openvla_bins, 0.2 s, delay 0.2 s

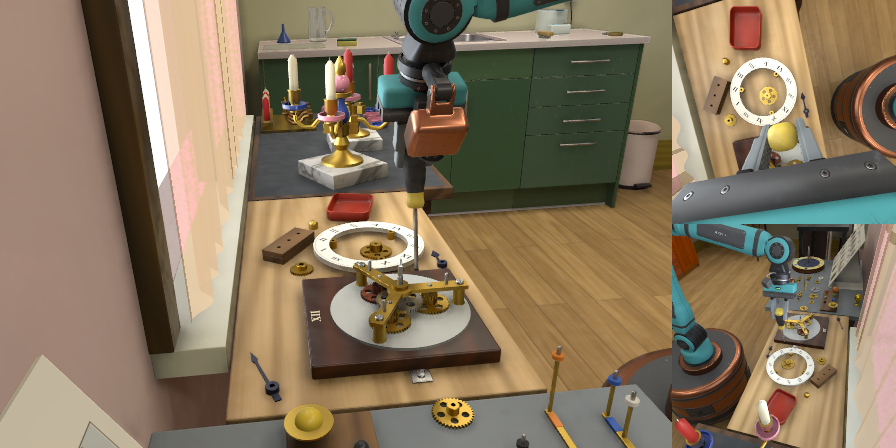R 113 -98 810, -1 76 65, 99 -7 9, 32. Camera 417, -3 -92 -39

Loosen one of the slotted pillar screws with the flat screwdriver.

129 131 120 108 129 126 69
